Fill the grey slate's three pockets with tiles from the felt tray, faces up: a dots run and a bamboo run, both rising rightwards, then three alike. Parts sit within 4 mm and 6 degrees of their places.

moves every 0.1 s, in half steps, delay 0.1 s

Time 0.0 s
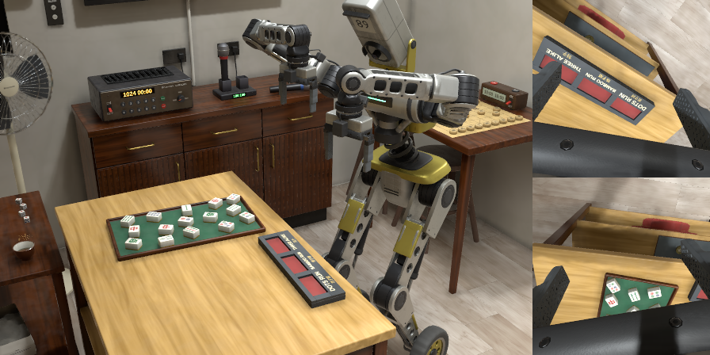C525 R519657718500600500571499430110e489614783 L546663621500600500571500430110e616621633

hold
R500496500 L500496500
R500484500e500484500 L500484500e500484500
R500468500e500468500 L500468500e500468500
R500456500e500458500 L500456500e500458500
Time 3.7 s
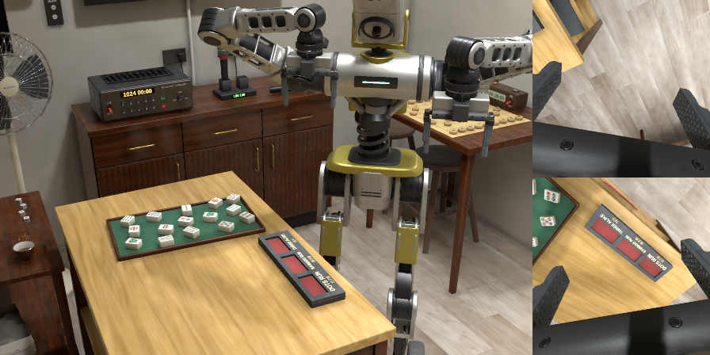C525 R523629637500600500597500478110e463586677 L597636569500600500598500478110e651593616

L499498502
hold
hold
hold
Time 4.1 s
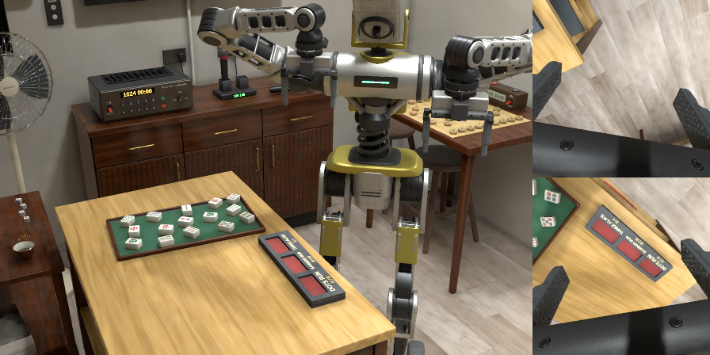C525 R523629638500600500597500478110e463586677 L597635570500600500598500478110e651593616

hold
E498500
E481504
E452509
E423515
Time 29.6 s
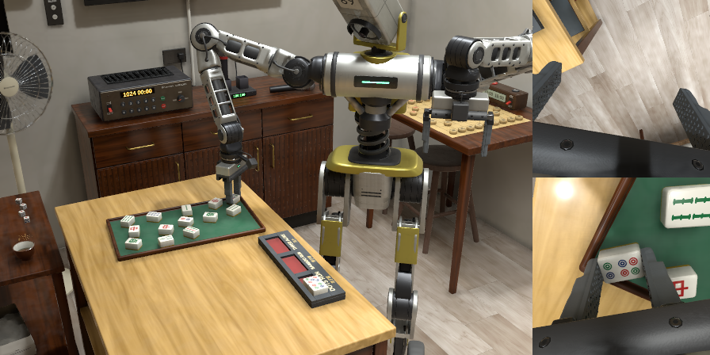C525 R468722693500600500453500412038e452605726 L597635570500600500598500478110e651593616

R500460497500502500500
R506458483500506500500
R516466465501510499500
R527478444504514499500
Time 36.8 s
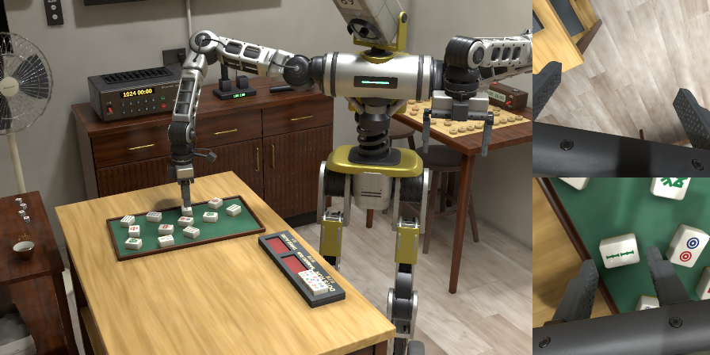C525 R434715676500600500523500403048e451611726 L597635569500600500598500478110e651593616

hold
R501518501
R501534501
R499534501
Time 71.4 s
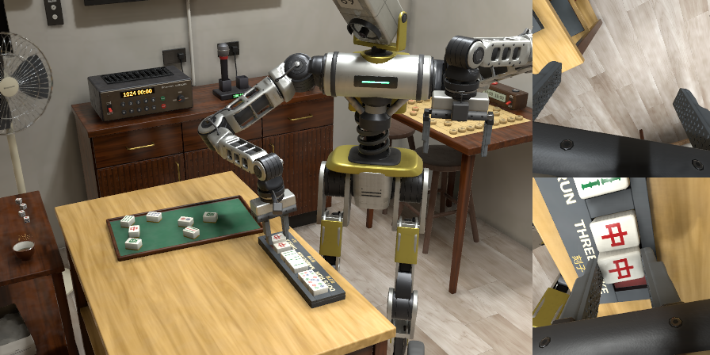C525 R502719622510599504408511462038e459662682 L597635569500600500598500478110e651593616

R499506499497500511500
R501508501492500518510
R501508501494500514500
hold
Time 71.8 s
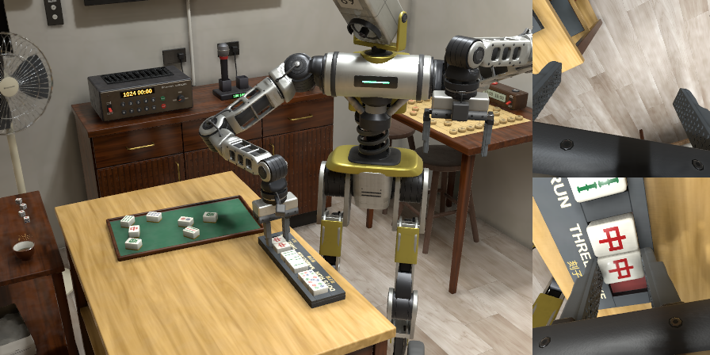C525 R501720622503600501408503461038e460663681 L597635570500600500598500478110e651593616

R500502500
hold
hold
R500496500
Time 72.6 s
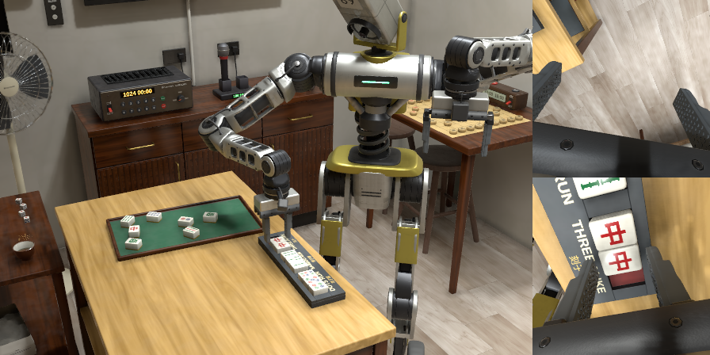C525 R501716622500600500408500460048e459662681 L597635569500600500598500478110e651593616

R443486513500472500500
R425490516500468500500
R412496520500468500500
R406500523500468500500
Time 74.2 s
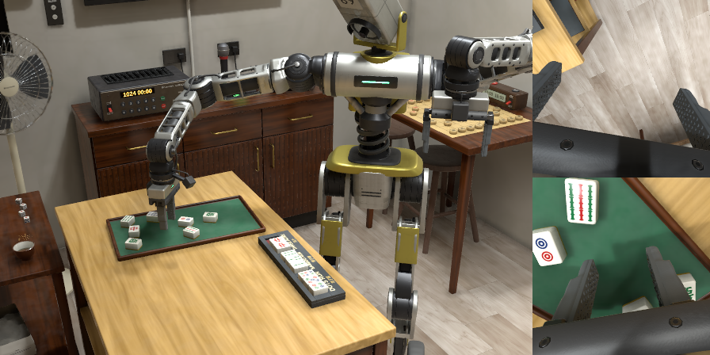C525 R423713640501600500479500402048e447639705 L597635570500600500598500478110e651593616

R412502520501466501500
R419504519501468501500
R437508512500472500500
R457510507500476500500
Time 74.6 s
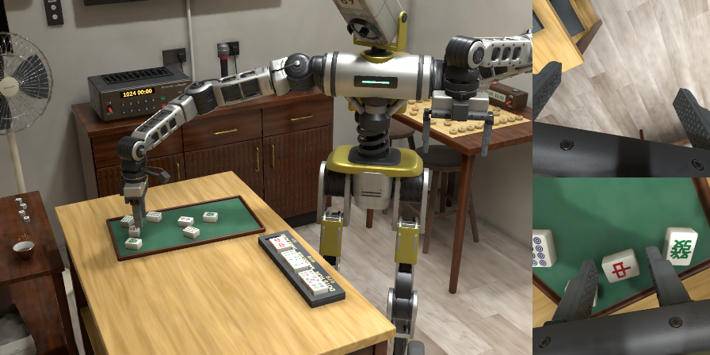C525 R404714644501600500504500400048e447642700 L597635569500600500598500478110e651593616

R479508504500486503500
hold
hold
R500500500500500500500
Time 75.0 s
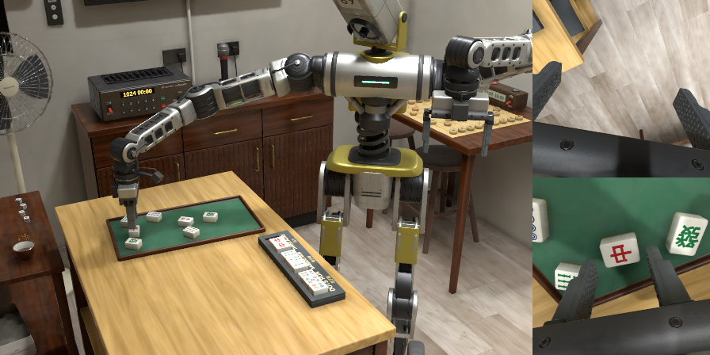C525 R400715645500600500512500401048e448644697 L597635570500600500598500478110e651593616

hold
hold
R501516499
R501532501
R501536501
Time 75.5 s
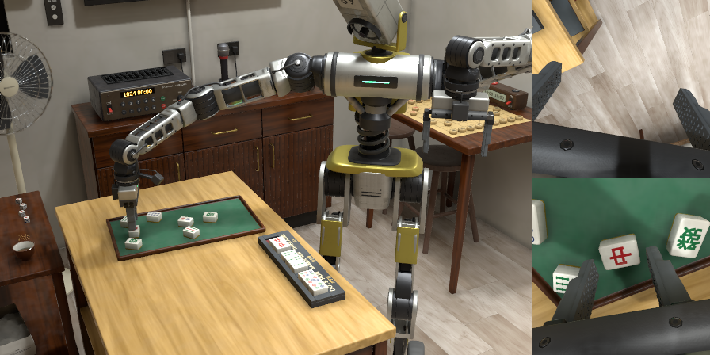C525 R400718645500600500512500401048e448645696 L597635570500600500598500478110e651593616

R500526500
R500514500
hold
hold
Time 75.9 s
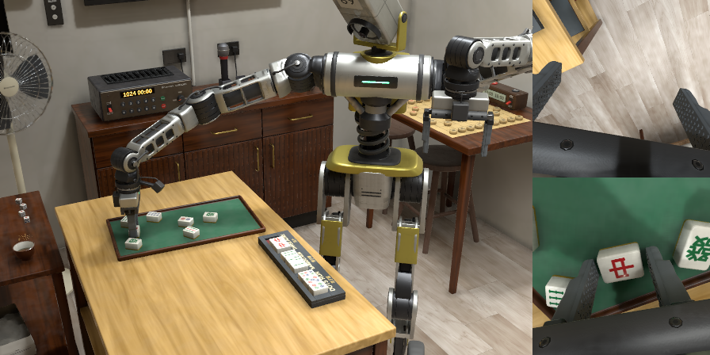C525 R400722645500600500512500401048e449647694 L597635569500600500598500478110e651593616

R500500500500500500481
hold
hold
hold
R501496499
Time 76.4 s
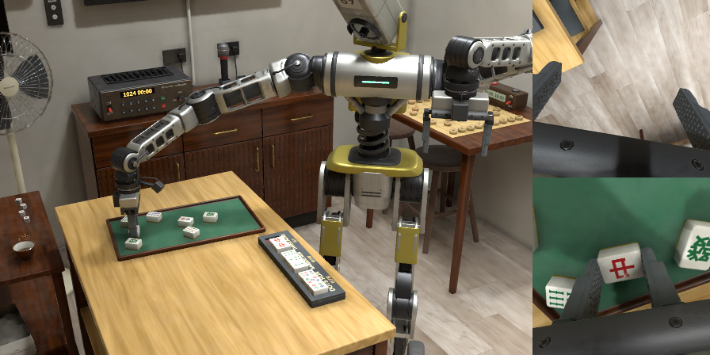C525 R400722645500600500512500401038e449647694 L597635570500600500598500478110e651593616

R501476499
R503458500500502500500
R517456498500514500500
R536464494503524500500
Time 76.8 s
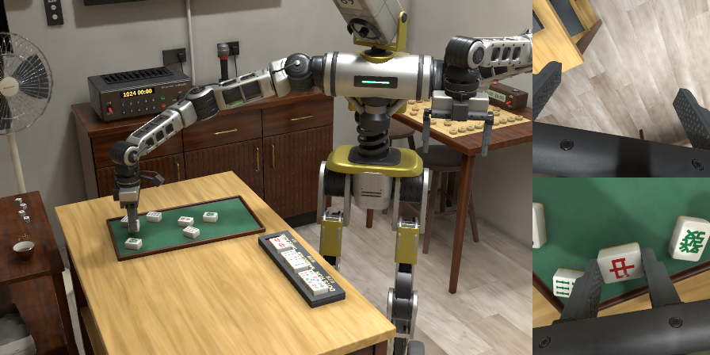C525 R401716645500600500510500401038e448645696 L597635570500600500598500478110e651593616

R561474492504530499500
R582484488501534499500
R597494486501536499500
R602498486504536499500
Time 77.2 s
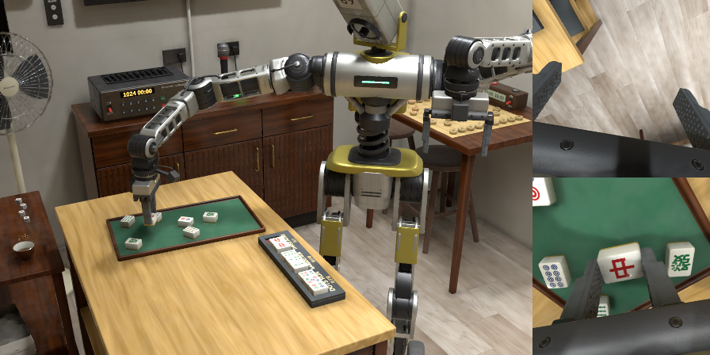C525 R416711643500600502486502401038e447640704 L597635570500600500598500478110e651593616

R604500484504536499500
R604502484503536497500
R605502483503536497500
R605500483503536497500
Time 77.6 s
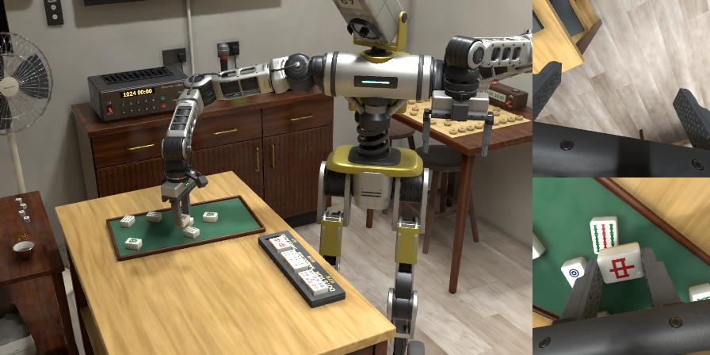C525 R439711639501600504460504408038e447639706 L597635570500600500598500478110e651593616

R605500483503534497500
R605500483501534499500
R605500483501536499500
R602500483503536497500
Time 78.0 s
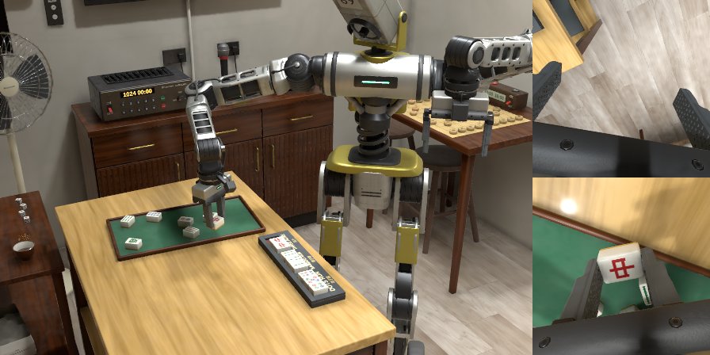C525 R462711635504600505438506422038e447642703 L597635570500600500598500478110e651593616

R602500483502536496500
R602500483500536497500e514530459
R598502484501536499500
R590504484503536497500
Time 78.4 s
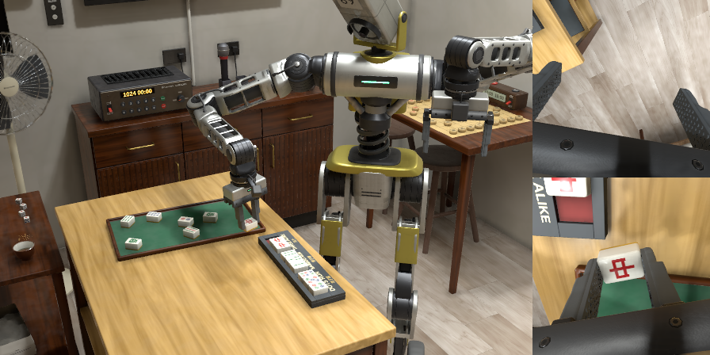C525 R485712632507600505419508442038e450650695 L597635570500600500598500478110e651593616

R568508488502532496500
R545510493500524497500
R523508498499514499500
hold
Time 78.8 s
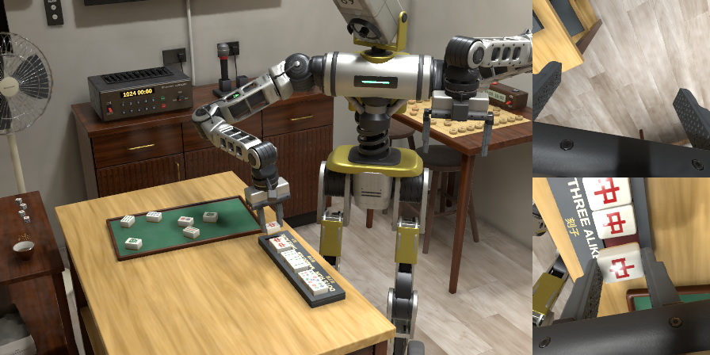C525 R499713629510599504409511460038e454656688 L597635570500600500598500478110e651593616

hold
hold
R500516497
R502528496
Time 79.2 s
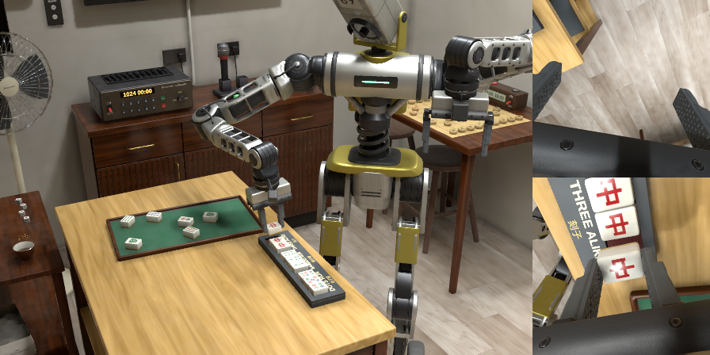C525 R499714629510599503408511461038e454657688 L597635570500600500598500478110e651593616

R502526496
R500516497
R497510497
R494506497500500503500
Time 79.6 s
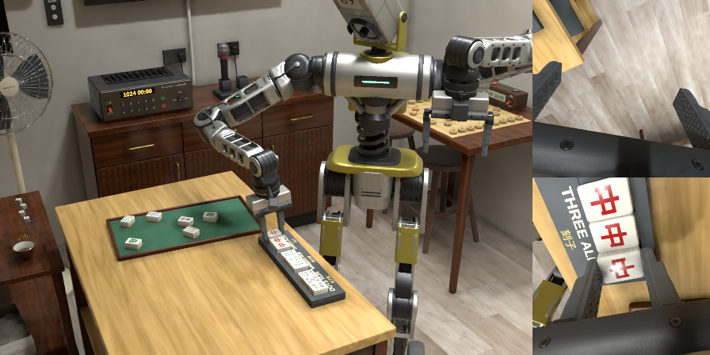C525 R499719629510599504408511461038e455659688 L597635570500600500598500478110e651593616

R497508500497500511500
R501510501492500518500
R501508501494500514500
R500502500
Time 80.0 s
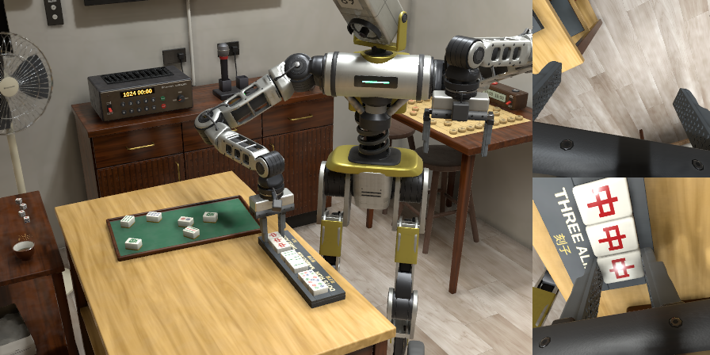C525 R499721629501600500408501461038e456660687 L597635570500600500598500478110e651593616

hold
hold
R500500500500500500510
hold
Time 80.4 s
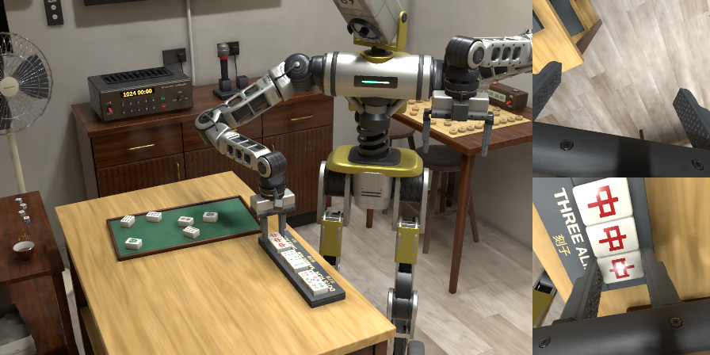C525 R499721629501600500408501461038e456660687 L597635570500600500598500478110e651593616

hold
hold
R499492501
R499474501
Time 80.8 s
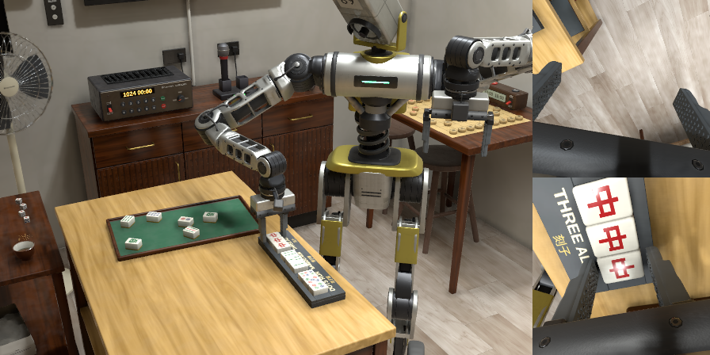C525 R499720629501600500408501461048e456660687 L597635570500600500598500478110e651593616

R500462497500500500540
R504462493500500500540
R506454489500500500540
R509438483500500500522
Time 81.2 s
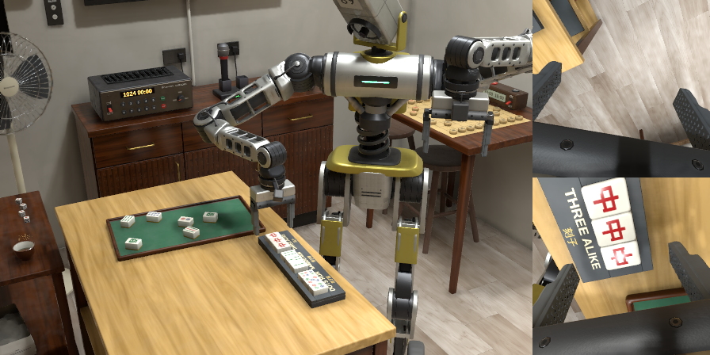C525 R499712628500600500408500461101e455658686 L597635570500600500598500478110e651593616

R510428479
R508426479
R508434482501500501500
R506450486
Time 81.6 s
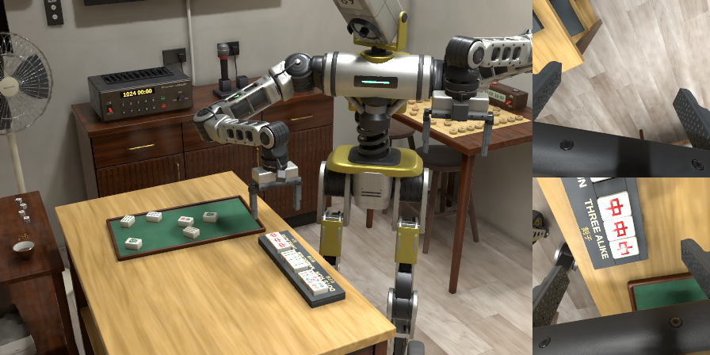C525 R501697623500600500408500461110e456655680 L597635569500600500598500478110e651593616

R503470492e499480482
R502488496
hold
hold
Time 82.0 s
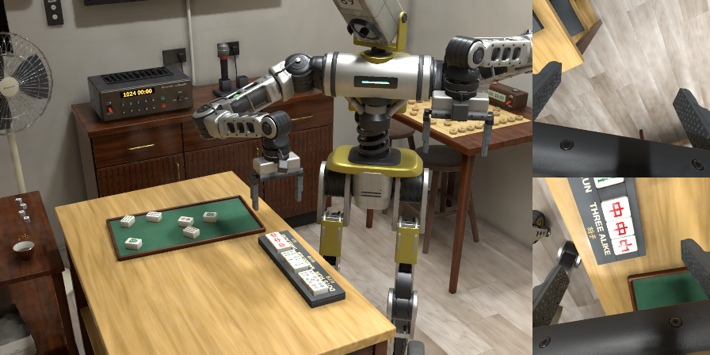C525 R502691622500600500408500461110e456652675 L597635570500600500598500478110e651593616

hold
R500500500
hold
hold
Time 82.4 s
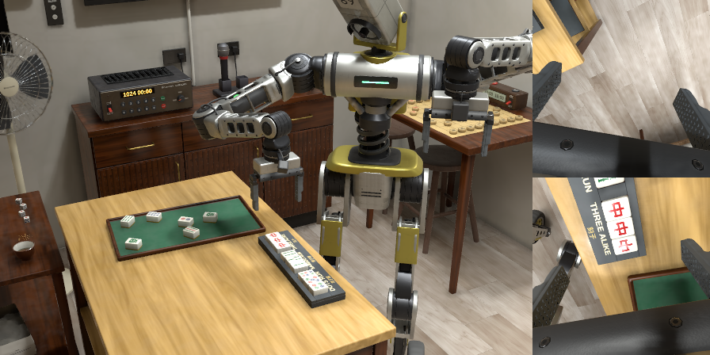C525 R502691622500600500408500461110e456652675 L597635570500600500598500478110e651593616

hold
hold
hold
hold
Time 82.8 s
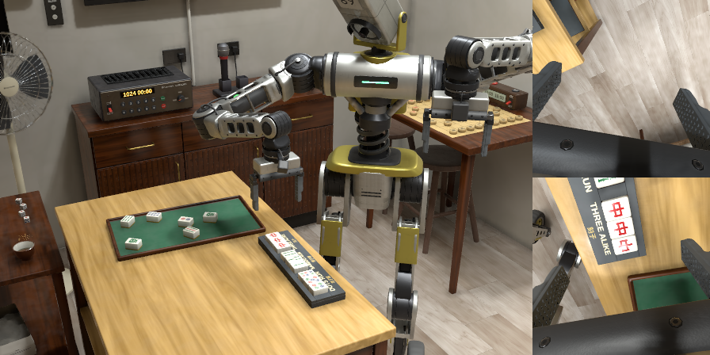C525 R502691622500600500408500461110e456652675 L597635570500600500598500478110e651593616

done
